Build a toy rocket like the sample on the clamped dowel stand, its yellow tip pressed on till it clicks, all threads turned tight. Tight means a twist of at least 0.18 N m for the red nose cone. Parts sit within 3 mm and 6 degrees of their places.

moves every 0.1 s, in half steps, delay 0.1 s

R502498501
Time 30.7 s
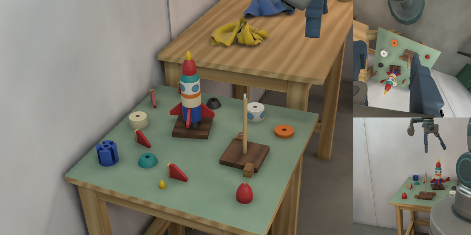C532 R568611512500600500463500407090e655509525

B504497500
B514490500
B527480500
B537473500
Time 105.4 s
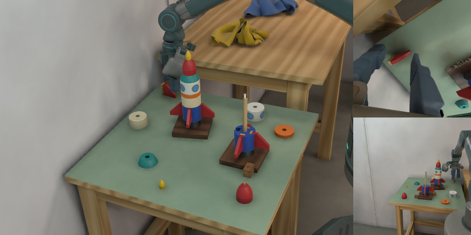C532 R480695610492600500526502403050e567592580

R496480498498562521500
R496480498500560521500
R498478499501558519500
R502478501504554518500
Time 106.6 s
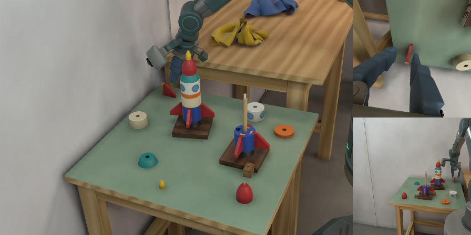C532 R480687610471593521441500419037e577576573

R498508504500496500500
R494520508500494500500
R489534512
R487542511
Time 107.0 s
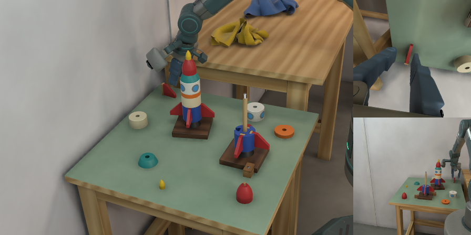C532 R479690611471594520443500418037e576577574

R488544510
R488542510
R491534509
R494524508502500501479
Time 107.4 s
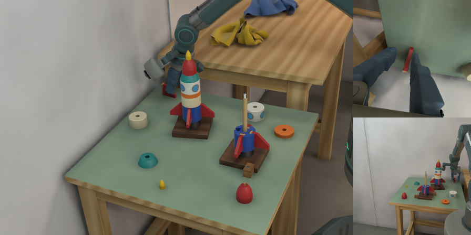C532 R476699613471594520443500418037e571584576

R499512506
R504506505
hold
hold
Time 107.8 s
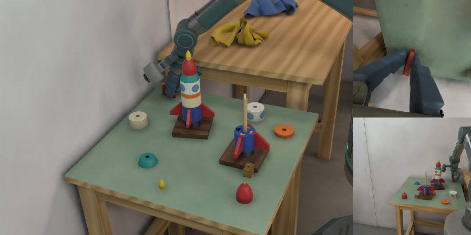C532 R476702614471593521443500418016e569587577

hold
R502498501500500500484
hold
hold
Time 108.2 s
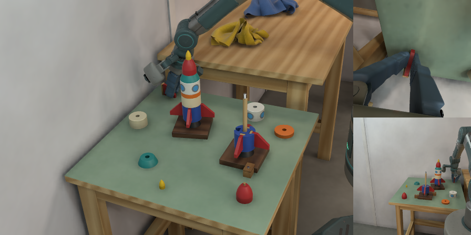C532 R476702614471593521443500418008e569587577

hold
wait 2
R504468497
R509436496500496500500
R517408489499482502500
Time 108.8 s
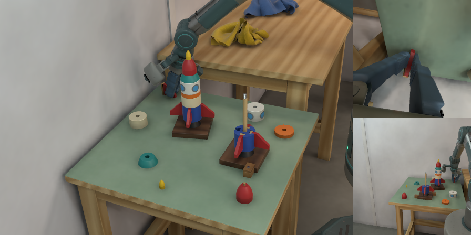C532 R476701614471593521443501418008e570586577

R525404484500464500500
R529408479498454499500
R531420476498450499500
R530430473498448499500
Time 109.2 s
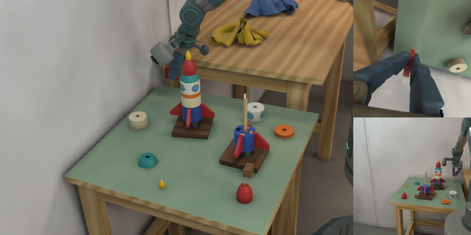C532 R480682611467593514462501408008e580573575

R531434471498448499500
R533438468498444499500
R535440464498440499500
R538442459498436499500
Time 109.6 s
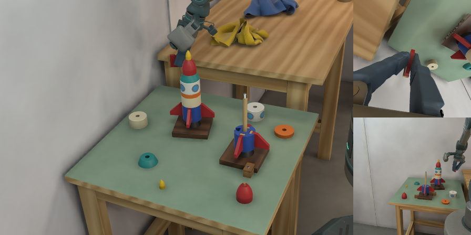C532 R486668606464593501499500400008e590565575

R538442455498434499500
R540446451500430500500
R540450447500428500500
R541456445498428499500
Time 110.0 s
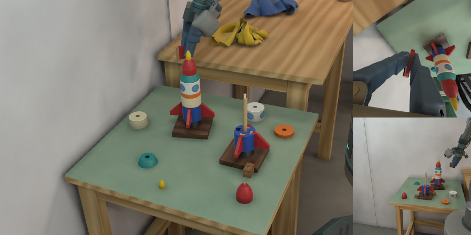C532 R494657597467593485545501411008e597559573

R540458442499428497500
R540466438499426497500
R539470432498426499500
R539476432498428499500
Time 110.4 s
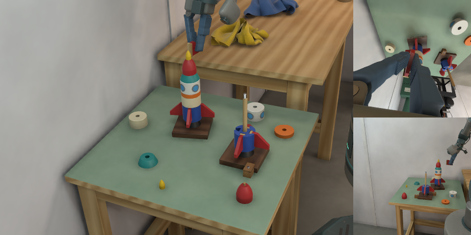C532 R502649585480593471583501445008e600557571

R537480431498428499500
R534488428499426497500
R532496427501426498500
R529502425500428500500
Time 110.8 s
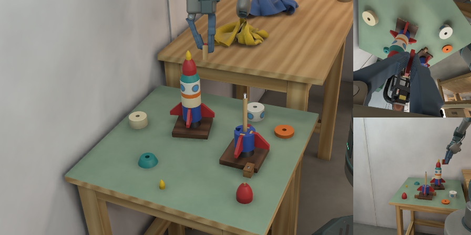C532 R510645571497593464600500494008e599557567

R530506423498428499500
R527512419498428499500
R522520416500428500500
R518530412500430500500
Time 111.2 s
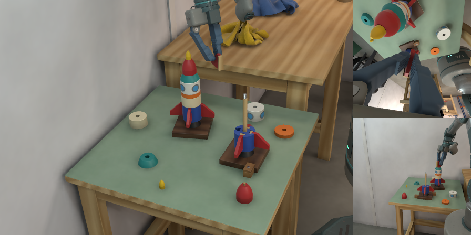C532 R515647555516593468589500545008e595558561

R515540408500432500500
R511548411498438499500
R507550420498448499500
R503538447500468500500
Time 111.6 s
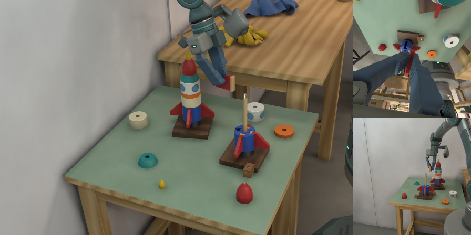C532 R518655536530593480557500582008e589562550

R502520474499484502500
R503504495
hold
hold
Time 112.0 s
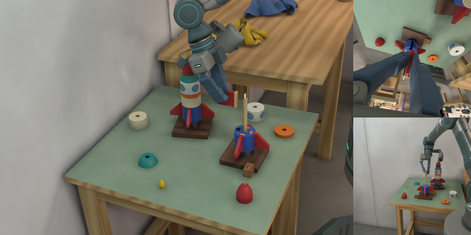C532 R518661528533593484543500590008e585564546

hold
R507524499504500500500
R510550498507500499500
R510568498
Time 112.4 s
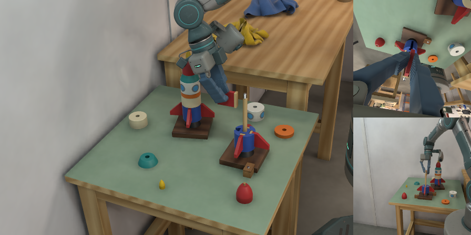C532 R519663528533593485543499590008e585565546

R506566501
R505550503
R504530502502500501500
R503510499
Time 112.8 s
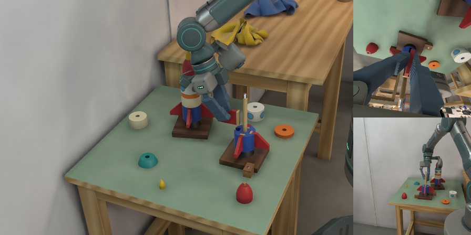C532 R520677528533593487543497590008e581569544

R503502499
hold
hold
R502500501
R502504501497500501500
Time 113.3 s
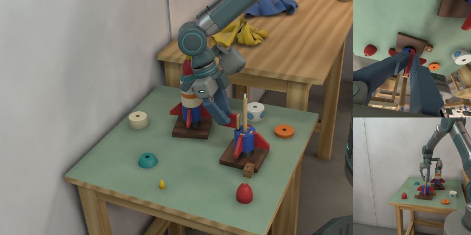C532 R520678528533594488543496590008e580569544

R502506501
R504506502
R504504502
R504504502
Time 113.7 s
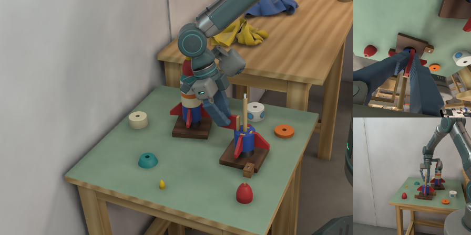C532 R520680528533594487543498590008e580570544

R502502501
hold
hold
hold
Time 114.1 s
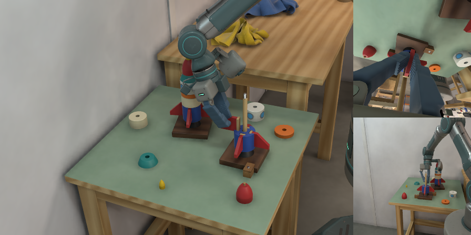C532 R520681528533594487543497590008e579570544

R502510501500498500500
R503526499
R503536499
R502534501
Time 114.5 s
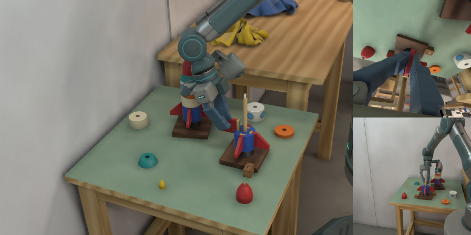C532 R520684528533593487542497591008e578571544

R504528502
R502520501
R502508501
R502502501500498500521
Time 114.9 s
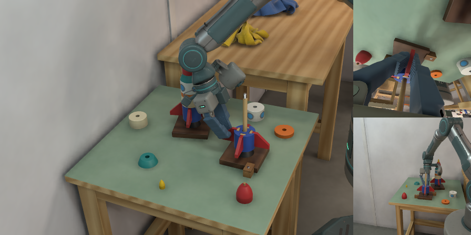C532 R520690528533593487542497591008e576574544

hold
hold
hold
hold
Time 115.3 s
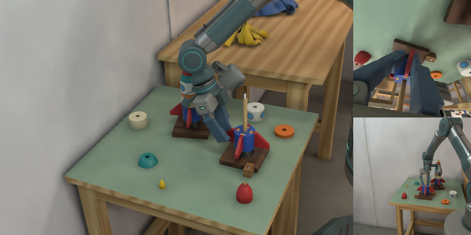C532 R520691528534593487541497591028e575575544

hold
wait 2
R505496507
R507492513
R500474516
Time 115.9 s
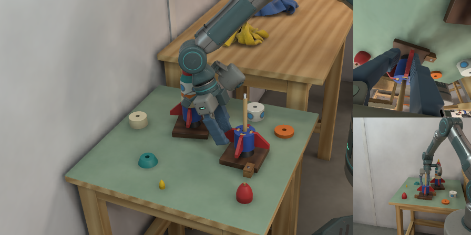C532 R520691528534593488541497591029e575574544

R488454514500504500500
R468430510500520500500
R452414506498540499500
R439414499497558496500
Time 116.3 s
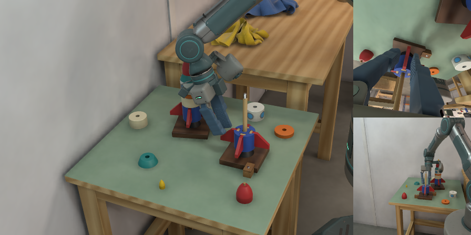C532 R517683531533593486547497588029e577572546

R435424490496568495500
R432438487493572496500
R433446485493574496500
R433454485492574498500
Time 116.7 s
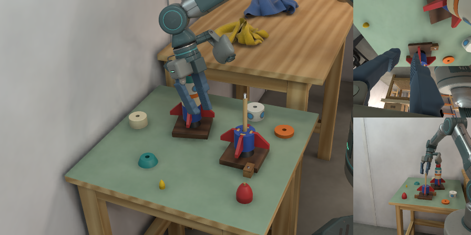C532 R503667529525592470581498559029e577573550

R433460485494574499505
R432466487493572501500
R432472487492572502516
R432478491494572503500
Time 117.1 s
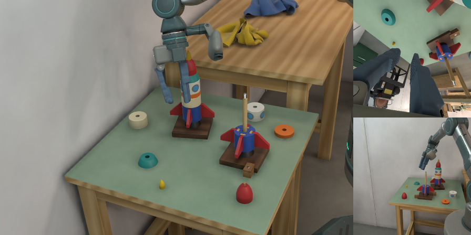C532 R489659526507590458599497510029e576573552

R433480494494574503526
R432486495495574504500
R434494501494572506536
R433502507496572507500
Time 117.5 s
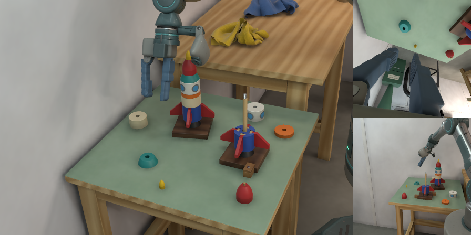C532 R474655525483589457591498458043e578572552

R436508513496572507510
R442516519496570507500
R450524525498566508500
R459526530499560506500
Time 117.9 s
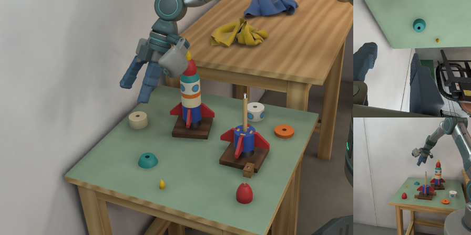C532 R460657527460586469559498419075e577572549

R467528532499554506500
R476528532502550505500
R485530533502546505500
R489528533502544505500
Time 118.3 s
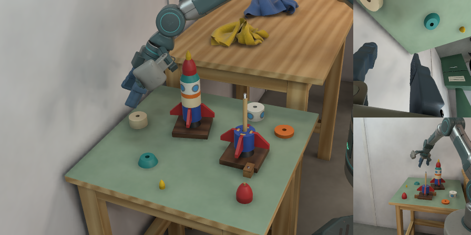C532 R453663533449585487522498402075e575574547

R493528535502542505500
R494526533502540505500
R497528535503538504500
R501530537503540504500
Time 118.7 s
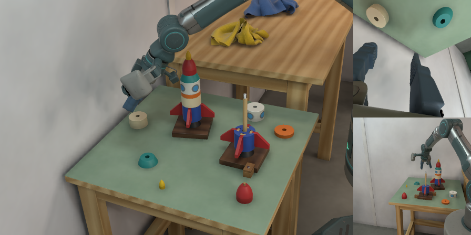C532 R450669540445583504492499400075e573577545

R502532539503542504500
R506534544502544505500
R508540552503548504500
R512546558504550505500
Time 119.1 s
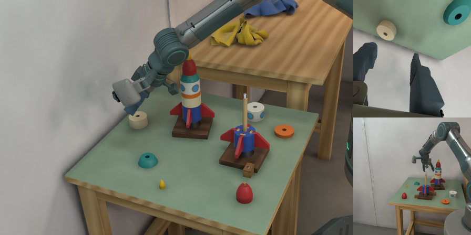C532 R450677548447582521463500407075e570581543

R514550562504548505500
R513540548503534504500
R508522532501520503500
R506508514502508501500
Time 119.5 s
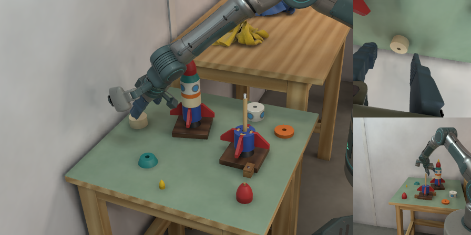C532 R452687559454580538436500423075e565588543

hold
hold
hold
R496508507
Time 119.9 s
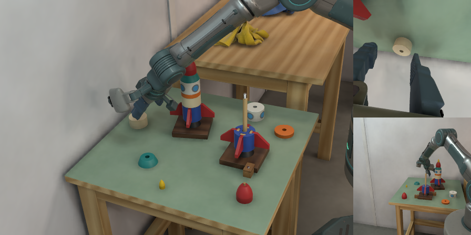C532 R452688561455580540433500425075e564589543

R489520512
R486528518
R484526517
R484528517
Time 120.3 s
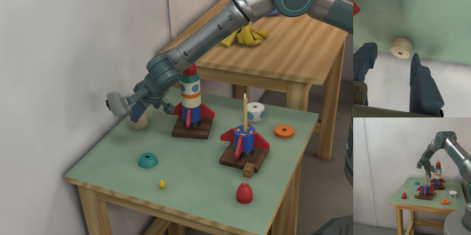C532 R450693563456580540433500425075e562593544

R484528517
R487526516
R490520515500500500485
R496512512
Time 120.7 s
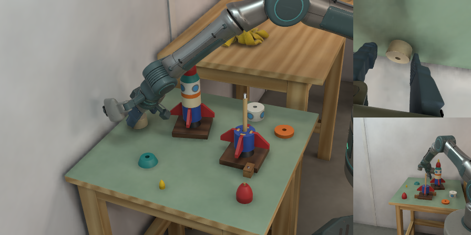C532 R446699566456580540433500426075e558600545

R502506508
hold
hold
hold
R502496501499500502490
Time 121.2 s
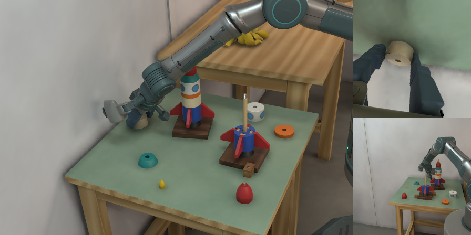C532 R446701568456580540433501426060e558601546

hold
hold
hold
hold
R504498500500500500490
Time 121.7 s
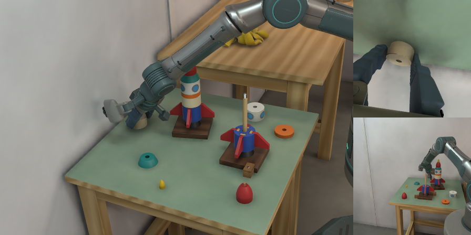C532 R445701568455580540433500426056e558601546

hold
hold
hold
R505480496
R510460490
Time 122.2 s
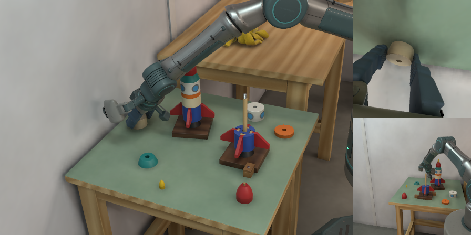C532 R446701568455580540433500425056e558601546

R521426473
R533404456
R545394445
R554400441
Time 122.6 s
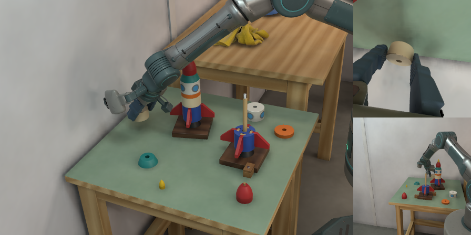C532 R449688562455580540433499425056e563591544

R562406440
R569410439
R575416440
R580422439
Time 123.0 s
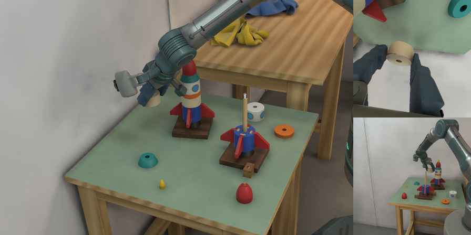C532 R461669550454580540434499425056e576575538

R587430440
R593436441
R599442442
R603450444
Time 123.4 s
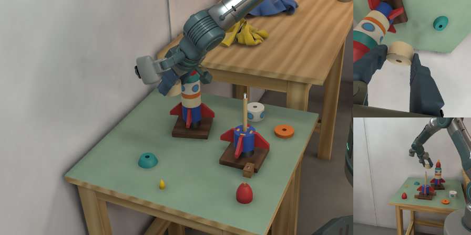C532 R479654537454580540434499425056e591561534

R608458447
R611466448
R616476453
R616488458
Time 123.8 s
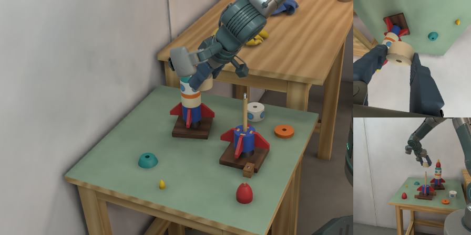C532 R500645526454580540434499425056e609551533

R606500464
R589508473
R556508485
R526506494
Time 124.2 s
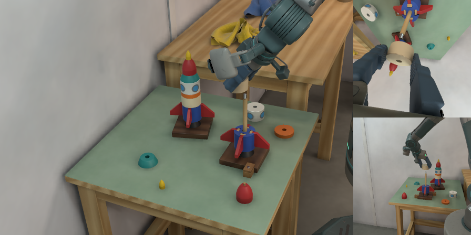C532 R522645518454579540434499425056e622546534

hold
R504500502
hold
hold
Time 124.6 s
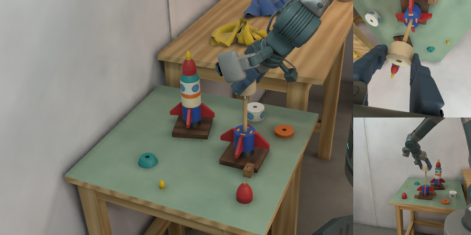C532 R525646517455580540433500426056e623546534

R504502500
R504508500
R504516502498500499500
R504522502
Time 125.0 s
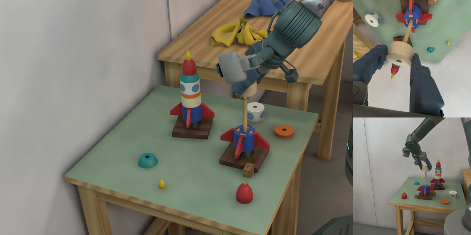C532 R525647517455580540433500426056e623546534

R502534501
R502548501
R502568501
R504586502
